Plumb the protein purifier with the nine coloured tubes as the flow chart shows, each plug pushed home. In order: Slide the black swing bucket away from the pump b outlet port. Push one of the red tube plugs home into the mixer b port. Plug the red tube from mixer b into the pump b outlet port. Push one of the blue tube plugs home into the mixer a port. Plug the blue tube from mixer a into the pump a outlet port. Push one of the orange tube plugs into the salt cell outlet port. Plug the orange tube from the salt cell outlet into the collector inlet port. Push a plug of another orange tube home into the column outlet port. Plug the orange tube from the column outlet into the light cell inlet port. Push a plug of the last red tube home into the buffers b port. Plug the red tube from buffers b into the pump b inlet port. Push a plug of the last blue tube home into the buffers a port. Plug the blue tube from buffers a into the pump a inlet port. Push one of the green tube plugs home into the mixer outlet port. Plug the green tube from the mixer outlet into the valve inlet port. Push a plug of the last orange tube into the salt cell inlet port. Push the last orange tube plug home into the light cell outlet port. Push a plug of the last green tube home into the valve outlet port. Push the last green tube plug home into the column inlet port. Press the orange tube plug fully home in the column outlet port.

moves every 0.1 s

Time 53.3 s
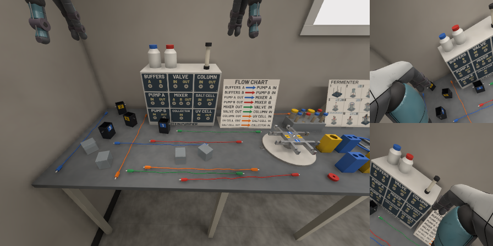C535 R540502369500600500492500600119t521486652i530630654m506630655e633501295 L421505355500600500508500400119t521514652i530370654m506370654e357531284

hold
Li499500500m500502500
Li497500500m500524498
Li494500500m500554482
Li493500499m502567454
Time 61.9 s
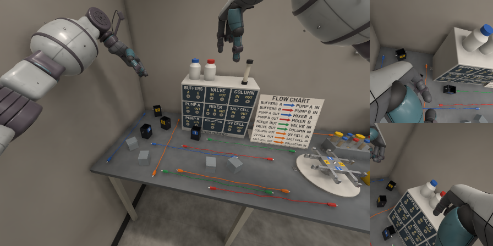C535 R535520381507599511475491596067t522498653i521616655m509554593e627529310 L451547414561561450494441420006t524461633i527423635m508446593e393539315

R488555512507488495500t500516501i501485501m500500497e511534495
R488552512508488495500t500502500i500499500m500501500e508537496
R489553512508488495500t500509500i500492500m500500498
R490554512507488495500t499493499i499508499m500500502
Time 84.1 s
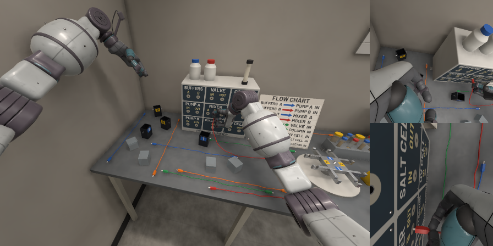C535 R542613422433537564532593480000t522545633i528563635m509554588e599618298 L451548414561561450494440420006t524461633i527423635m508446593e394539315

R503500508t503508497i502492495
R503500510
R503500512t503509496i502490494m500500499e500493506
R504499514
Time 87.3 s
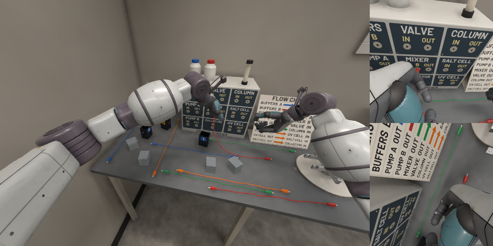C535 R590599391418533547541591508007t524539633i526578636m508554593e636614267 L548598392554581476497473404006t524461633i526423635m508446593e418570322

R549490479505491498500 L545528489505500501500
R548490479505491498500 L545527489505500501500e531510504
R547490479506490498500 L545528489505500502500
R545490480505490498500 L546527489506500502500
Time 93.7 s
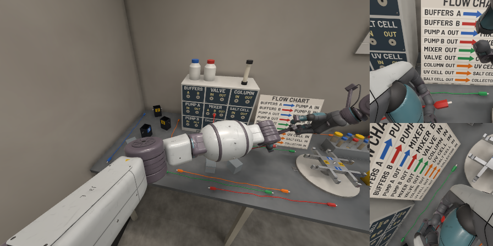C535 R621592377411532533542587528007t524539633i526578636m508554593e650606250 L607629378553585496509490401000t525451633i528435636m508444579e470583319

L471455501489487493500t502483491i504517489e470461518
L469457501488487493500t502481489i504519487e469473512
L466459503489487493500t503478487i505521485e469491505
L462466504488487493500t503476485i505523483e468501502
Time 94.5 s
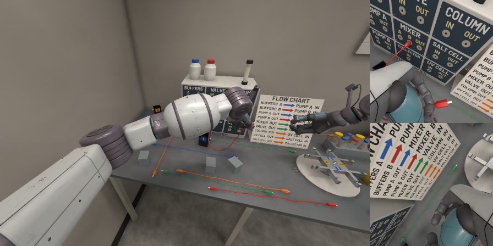C535 R621592377411532533542587527007t524539633i526578636m508554593e650606250 L574603383572569496539455420000t525450633i528435636m508444579e441575324

L449499517489487493500e461511493
L449502518489487493500e463512491
L449506517489487493500e465513490
L450508518489487493500t503478486i505522484e466513489
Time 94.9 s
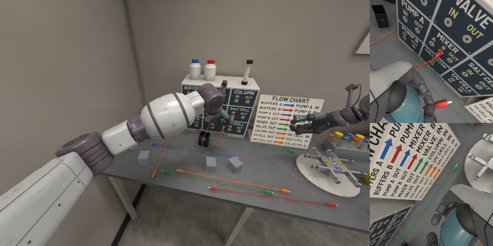C535 R621592377411532533542587528007t524539633i526578636m508554593e650606250 L552604391580561501547439437000t525450633i528435636m508444579e425580320

L451510518489487493500t502482489i504519487m500499498e468513488
L451510518489487493500t501486492i503515490m500499497e470512487
L451511518489487493500t501489494i502512493e472512487
L452513519489487493500m501500500e474511487
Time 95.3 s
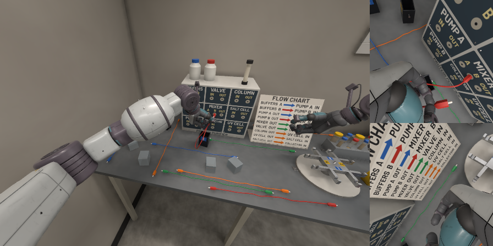C535 R621592377411532533542587528007t524539633i526578636m508554593e650606250 L534607398584553507550426455000t526450633i529435636m508443576e412585315

L453515520490487493500e477511487
L456516521490486493500m500501502e481510488
L460523523489486493500e488512489
L469528525489487493500t498487493i496512492e496513492
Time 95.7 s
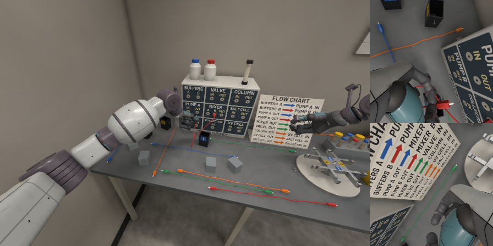C535 R621592377411532533542587527007t524539633i526578636m508554593e650606251 L514616409588545518548414480000t528451634i534435636m509444578e405590310

L489535525490487493500t499484491i497514490e511514497
L508540523490487493500t499482489i498517488e524516502
L517540520490487493500t501480488i501520486e530516503
L517537517492489494500t502482489i503518487m500500501e529514503
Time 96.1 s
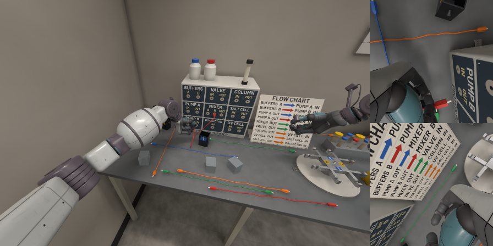C535 R621592377411533533542587527007t524539633i526578636m508554593e650606250 L515631417588539526541409500000t524451634i528435636m509444578e412596310

L512528514495493497500t502485491i503516489m500500502
L506523511498496499500t502487493i503513491m500501503
L502517508t501490494i502511493m500501504
L502513506t501493496i502508495m500501504
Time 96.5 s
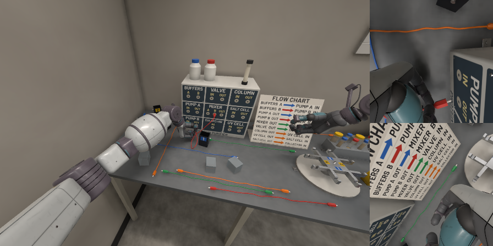C535 R621592377411533533542587527007t524539633i526578636m508554593e650606250 L518642423587538531537408507000t524451634i528434636m509445582e420600311

L501507504t500496497i501506496m500500504
Lt501495498m500500504
Lt501494497m500500502
Li501507496
L501499500t501493497m500500499
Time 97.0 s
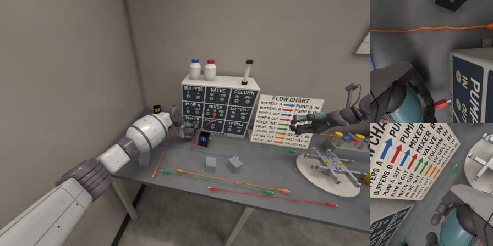C535 R621592377411532533542587527007t524539633i526578636m508554593e650606250 L518643423587538531538408507000t524452634i528434636m509445586e422600311

L505497502i502508495
L508495503t502492496m500500498
L507496504t502491496i502509495
L502499504m500500498
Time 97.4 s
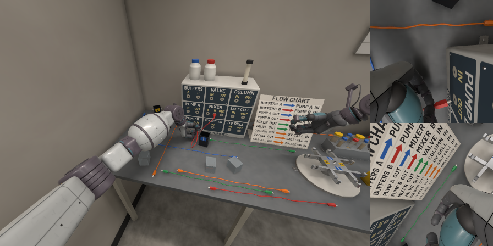C535 R621592377411532533542587527007t524539633i526578636m508554593e650606250 L521641424587538531538408506000t524452634i528434636m509445584e424599312

L500500504t501490495i501510494
L500500504m500499498
L500500504t502489494i502511493
L501500503m500499498
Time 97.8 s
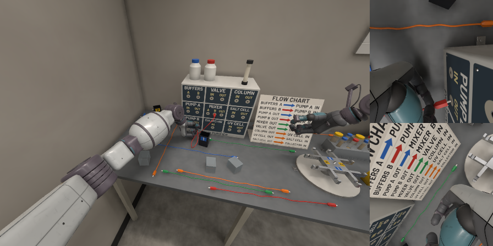C535 R621592377411532533542587527007t524539633i526578636m508554593e650606250 L521641426587538531538408507000t524452634i528434636m509445582e426598313

L501500502i503512493
Lt502488494m500500498
L496500501i503513492
L493499502
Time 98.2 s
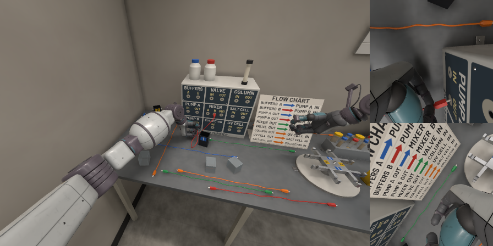C535 R621592377411532533542587527007t524539633i526578636m508554593e650606250 L521641427587538531538408506000t524451634i528435636m509444580e426598313

L492499502t502489494i503512493m500500501
L493499503t502488494m500501502
Li503513492m500501503
L498500503t502487493
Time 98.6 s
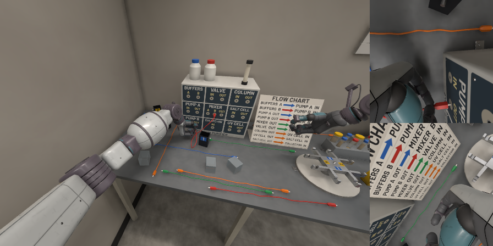C535 R621592377411532533542587528007t524539633i526578636m508554593e650606251 L518641427587538531538408506000t524451634i528434636m509445581e424598313

Lm500500502
Lt502486492i503514491
hold
L501500505t502485492i503515490
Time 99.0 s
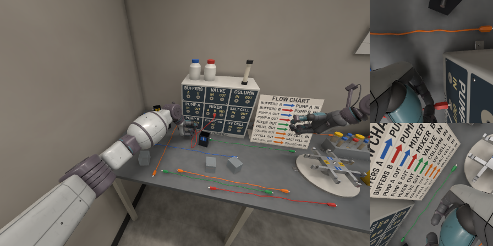C535 R621592377411532533542587528007t524539633i526578636m508554593e650606251 L518641427587538531538408506000t524451634i528434636m509445583e424598313

L501501508
L502500510t503484491i503516489
L502500512i503517489
L503500514t503484491m500500499
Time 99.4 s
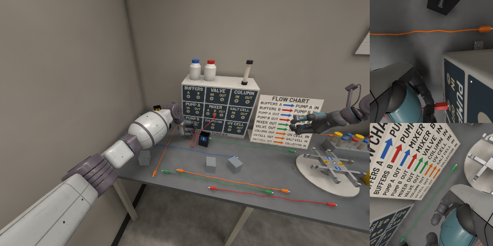C535 R621591377411532533542586528007t524539633i526578636m508554593e650606251 L518641429587538531538408507000t523451633i528434636m509445583e426597314

L503500515t504483491
L503500512i504518488
Lt504483491
Li504519487m500500499
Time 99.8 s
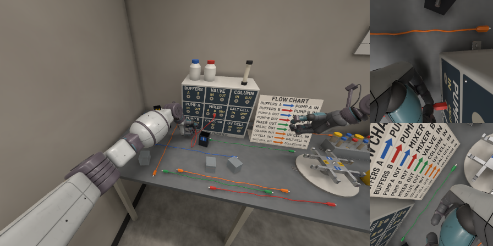C535 R621591377411532533542586528007t524539633i526578636m508554593e650606251 L519641430587538531538408507000t522449632i528434636m509445582e428597315

Lt505483490
L501500510t505482490i505520487
L500500505t505482489i505521486e498495502
L499500499i505520486
L499500498t504488493i503513491m500500502
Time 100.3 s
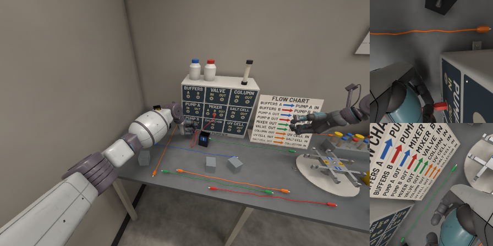C535 R621592377411532533542587528007t524539633i526578636m508554593e650606250 L518641429587538532538408507000t523450633i528434636m509445582e426596314

Lt502501498i500499497m500502505
Lt502510500i499489499m500500509
Lt502511501i499487500m500499506
R500500500 Lt501511502i498489501m500499505
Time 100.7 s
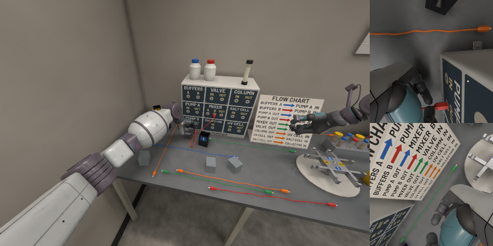C535 R621592377411532533542587527007t524539633i526578636m508554593e650606250 L518641429587538531538408507001t524457632i527426635m509446589e425596314

Lt500505501i499496501m500500504
Lt500501500
Lt500499500i500501500
hold
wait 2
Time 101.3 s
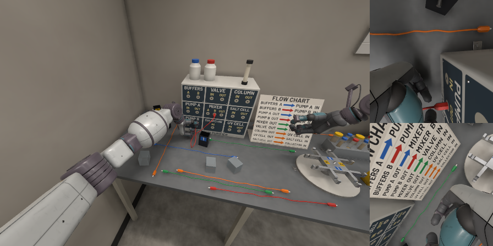C535 R621592377411532533542587527007t524539633i526578636m508554593e650606250 L518641429587538531538408507007t524461633i526422635m509446593e425596313

R499498500t500501500i500498500 L499499500
R495490501501499499500t500500499i500499500 L495497501
R489485504502498497500t500506497i501494497m500500498 L489495501
R475497509505495492500t500501500i500498500m500501500 L482493493
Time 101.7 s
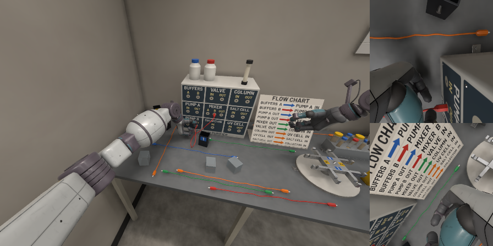C535 R618589378411534532543585529005t524540632i526576635m508554592e650604252 L516640429587538531538408506007t524461633i526422635m509446593e424596313

R462515513508492488500i500499500 L477491484500501500500
R455526515509490487500t501507498i501493497m500500499 L470486479502505501500
R456527515510490487500t500500501i500500501m500500501 L467478479505510501500
R457528515510491486500t500502500i500498500 L467471483507514501500e462491490
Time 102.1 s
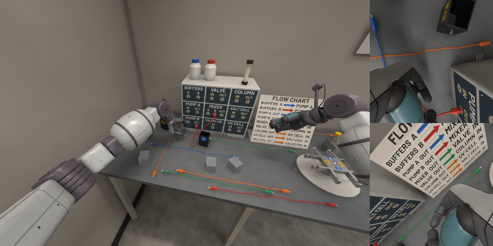C535 R599599384416548525554570548000t525544632i527571634m508554592e647608256 L503632420589538525539408499007t524461633i526422635m509446593e409598308

R457528514509491486500t499497502i499504502 L471466490507517501500e470484496
R456528514509491486500 L474461496508518502500
R456530515510491487500 L476461499508518502500
R456529515510491487500 L476458501508518502500
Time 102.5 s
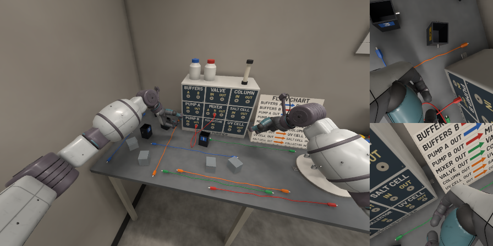C535 R581612390424561521558550564002t524542633i527574635m508555593e641613260 L492616417592539506539411478007t524461633i526422635m509446593e399590307

R456529514510491486500 L476459500508518502500
R456528513510491486500 L476459500509517502500
R455529513510491487500 L477459500508517502500e491475505
R456529514510491487500 L478459500508517502500e493473506
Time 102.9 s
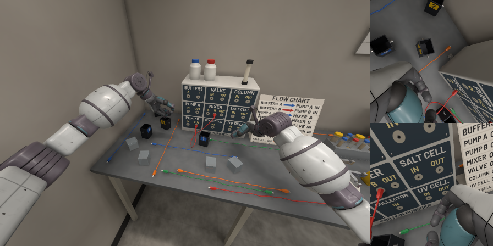C535 R565623395433571521557531576003t524542634i527574635m508555593e633618266 L483601417590541490534415460007t524461633i526422635m509446593e395581309

R457530514510491486500 L477459501508517502500
R459531512509491486500 L477460500508517502500
R462533511508492488500 L477459500508517502500
R471530509506494492500 L478459500509517502500
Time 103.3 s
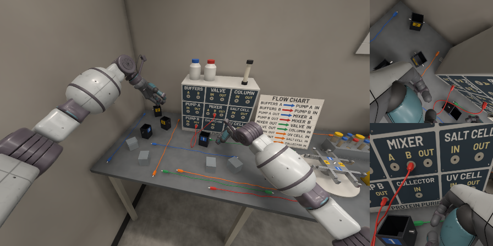C535 R546638401446581522549508587003t524542634i527574635m508555593e623624271 L472581416583547471523423441007t524461633i526422635m509446593e393570311

R480527506504497496500 L479458500509517502500
R489521504502499498500 L479459499508517502500
R492517503 L479459499508517503500e503467507
R496509502 L478459499508517503500
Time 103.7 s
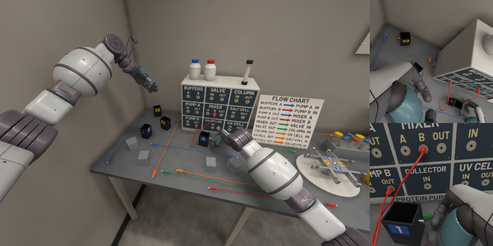C535 R541647403448582523547505588003t524542634i527574635m508555593e617628271 L462564415573554458509432427007t524461633i526422635m509446593e394558314

L478459499508517502500
L481463499508516502500
L484468500507514502500
L491480500504508501500
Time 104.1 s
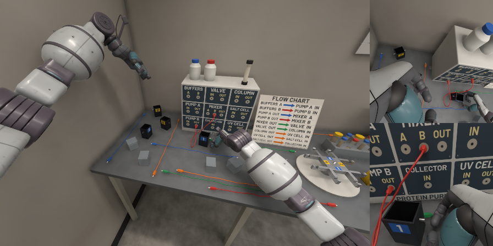C535 R541647403448582523547505588003t524542634i527574635m508555593e617629271 L454551415562560450495439421007t524461633i526422635m509446593e397545317

hold
L499501500
hold
L500500500
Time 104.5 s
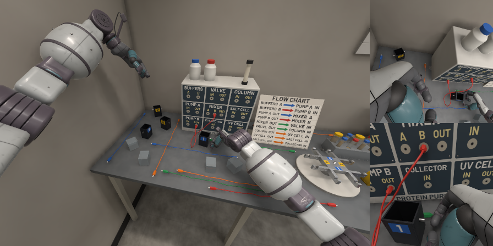C535 R541647403448582523547505588003t524542634i527574635m508555593e617629271 L453549415561561449493440420007t524461633i526422635m509446593e398544317

hold
hold
L501500500
hold
hold
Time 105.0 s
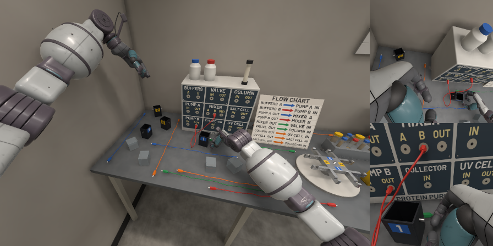C535 R541647403448582523547505588003t524542634i527574635m508555593e617629271 L453549415561561449493440420007t524461633i526422635m509446593e398544317

hold
R496503504
R492505507e494501507
R489505508e492501508
R490503508
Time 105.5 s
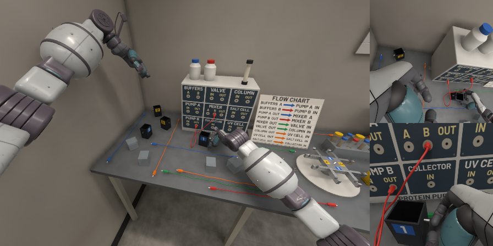C535 R538648405448582523547505588003t524542634i527574635m508555593e615629273 L453549415561561449493440420007t524461633i526422635m509446593e398544317

R490501510
R489500512
R489500512t501500500
R491500511
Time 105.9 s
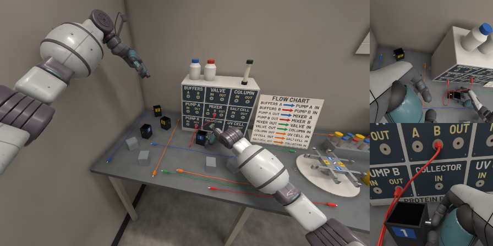C535 R535649409448582523547505588003t524542633i527574635m508555593e609629278 L453549415561561449493440420007t524461633i526422635m509446593e398544318

R493500508
R496499505
R504498499
R512495494
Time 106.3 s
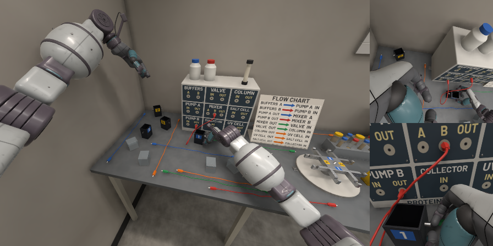C535 R533648412448582523547505588003t524542633i527574635m508555593e608629279 L453549415561561449493440420007t524461633i526422635m509446593e398544317

R517487487
R517480482e523493488
R511485486
R504495494
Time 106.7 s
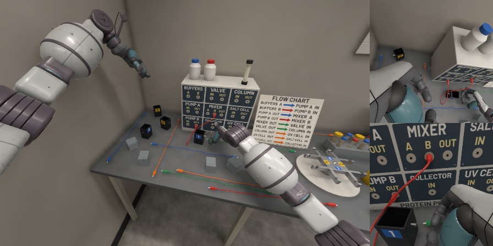C535 R539643406448582524548504588003t524542633i527574635m508555593e615627275 L453549415561561449493440420007t524461633i526422635m509446593e398544317

hold
hold
hold
hold
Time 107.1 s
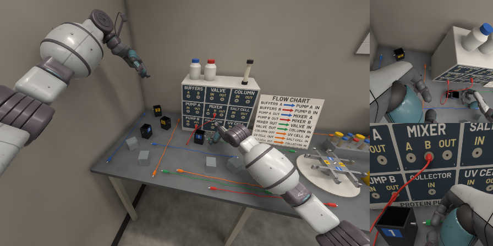C535 R539642406448582523547505588003t524542633i527574635m508555593e615627275 L453549415561561449493440420007t524461633i526422635m509446593e398544317

R502487499499500501500t500497500i500503500 L504488498500501501500t500502500i500498500
R505475499498500503500 L511481496501501501500
R517468495495501508500 L527490492503501503500i500499500e501499500
R529470490491501513500 L541508488504501504500e498512499
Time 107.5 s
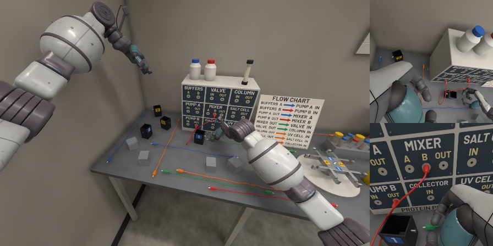C535 R542634405444580521548511587007t524539633i527577635m508555593e618624276 L459545413559563450494441419009t524463633i526421635m509446593e399542318

R537470489490501515500 L549518486504502505500e501517500
R539472488490501515500 L549521486505503504500e503518501
R540475487490501515500 L547524486505503503500
R540475486490501515500 L544527486505503503500
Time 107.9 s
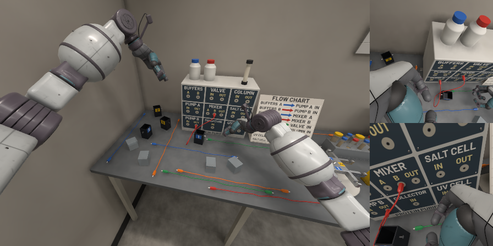C535 R555623400430570512545530584007t524539633i527577635m508555593e628618272 L476552408553570452494446416009t524463633i526421635m509446593e400550318

R540475486489500515500 L543529487505504503500
R541476486489500515500 L543530488506504503500
R541477486489501515500 L542531488506504502500
R540478486489501515500 L542532487506505502500e509518501
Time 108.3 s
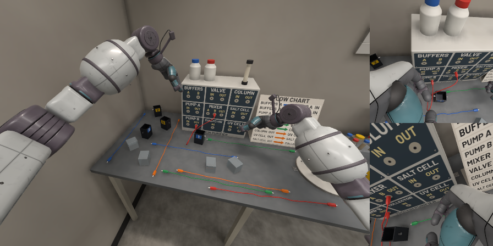C535 R571612393416554504537552577007t524539633i527577635m508555593e636614267 L495565403547576455492453412009t524463633i526421635m509446593e404559319

R540476486490501515500 L540532488506505501500e510516502
R540477486490501515500 L540533488506505501500
R540477486490501515500 L539534488506505501500
R538478486490500515500 L540535488506505500500
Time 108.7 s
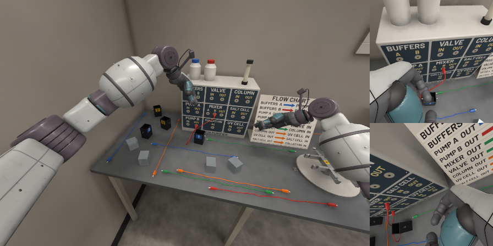C535 R590600386405532498523571566007t524539633i527577635m508555593e641610263 L514581397541582459485462409009t524463633i526421635m509446593e409566320

R534480487491500513500 L539535489506506500500
R527483490492500511500 L538537488507506499500
R516490494495500507500 L537537489507506499500e512521498
L536538489506506498500e513521498
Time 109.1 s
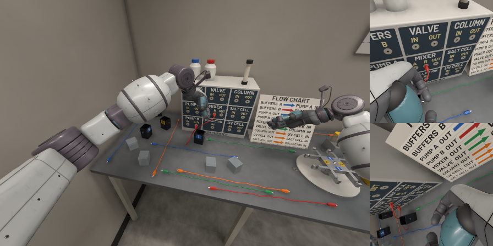C535 R601592382401516496511581558007t524539633i527577635m508555593e644607262 L530596392538585464477471407009t524463633i526421635m509446593e415575319

L535538489506507498500e514523496
L534539490507506498500e514525495
L534540490507506497500e514526494
R500500500 L533542490507507496500e514527492
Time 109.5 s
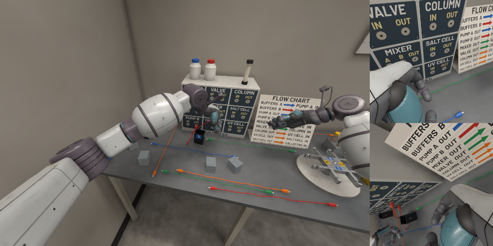C535 R601592381401516496511581558007t524539633i527577635m508555593e644607262 L545613388537587468467481408009t524463633i526421635m509446593e422585318

L531542490507507496500e514527491
L529543491507506496500e513528490
R500501500 L525544492506506495500e512529489
L521542493506506495500e510526488
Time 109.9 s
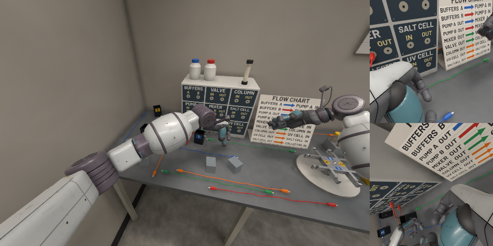C535 R601592382401516496511581558007t524539633i527577635m508555593e644607262 L558631384539588473456491410009t524463633i526421635m509446593e428597314

L512538497504504496500e506521489
L505532498
L501525500
L500517500
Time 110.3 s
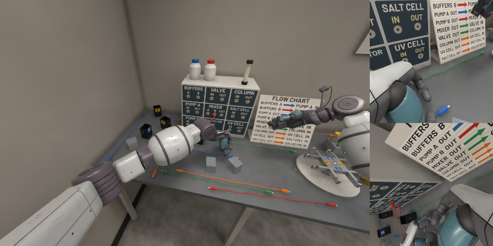C535 R601592382401516496511581558007t524539633i527577635m508555593e644607262 L562645383541587474453496412009t524463633i526421635m509446593e431604310

L500509500501500500500
hold
hold
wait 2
L499501500
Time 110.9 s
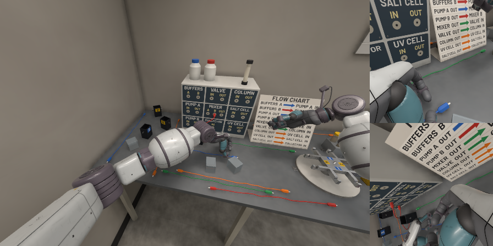C535 R601592382401516496511581558007t524539633i527577635m508555593e644607262 L562648383541588475453497412009t524463633i526421635m509446593e431605310

L499501501
hold
hold
hold
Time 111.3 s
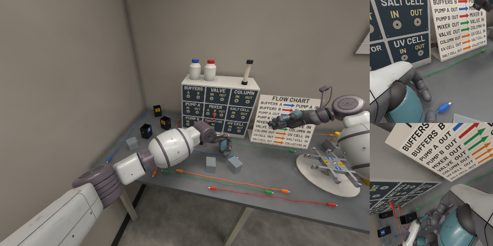C535 R601592382401516496511581558007t524539633i527577635m508555593e644607262 L562648383541588475453497412009t524463633i526421635m509446593e431605310

L506509496500499500500
L511517493
L510520494
L504515499500499500500
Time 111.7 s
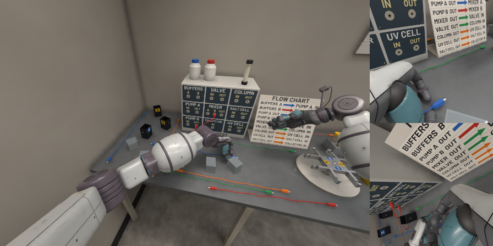C535 R601592382401516496511581558007t524539633i527577635m508555593e644607262 L565653381541588475453497412009t524463633i526421635m509446593e433608308

L500510500
L499506500
hold
hold
Lt500498500i500502500
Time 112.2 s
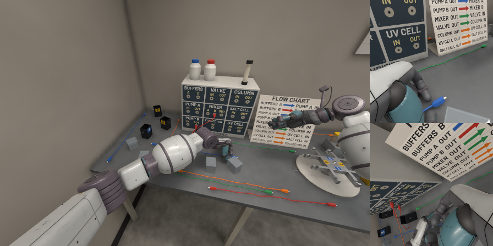C535 R601592382401516496511581558007t524539633i527577635m508555593e644607263 L565656381542588475454497411009t525463633i526421635m509446593e434609308

Lt499495500i500505500
hold
Li500504500
Lt500498500i501504500
